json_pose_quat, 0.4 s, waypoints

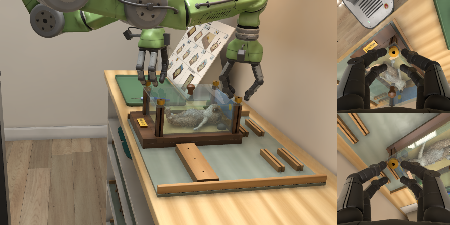R 565 -50 144, 3 4 -100, -87 49 0, 27, tips 18 -21 146, 18 21 146, -18 21 146, -18 -21 146. L 354 85 143, 4 -3 -100, 59 81 -1, 27, tips 19 21 147, 18 -22 147, -18 -21 146, -18 21 146. Base. Camera 108 -1015 455, 25 91 -34, 97 -24 7
{"right": {"position": [0.565, -0.050, 0.144], "rotation": [0.022, -0.506, 0.862, 0.011], "gripper": 0.027, "thumb": [0.018, -0.021, 0.146], "index": [0.018, 0.021, 0.146], "middle": [-0.018, 0.021, 0.146], "ring": [-0.018, -0.021, 0.146]}, "left": {"position": [0.354, 0.085, 0.143], "rotation": [0.022, 0.311, 0.950, -0.011], "gripper": 0.027, "thumb": [0.019, 0.021, 0.147], "index": [0.018, -0.022, 0.147], "middle": [-0.018, -0.021, 0.146], "ring": [-0.018, 0.021, 0.146]}, "base": [0.000, 0.000, 0.000]}

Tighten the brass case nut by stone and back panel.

{"right": {"position": [0.549, -0.050, 0.144], "rotation": [0.014, -0.830, 0.557, 0.020], "middle": [-0.018, 0.021, 0.147]}, "left": {"position": [0.356, 0.101, 0.142], "rotation": [0.024, -0.161, 0.987, 0.004]}}
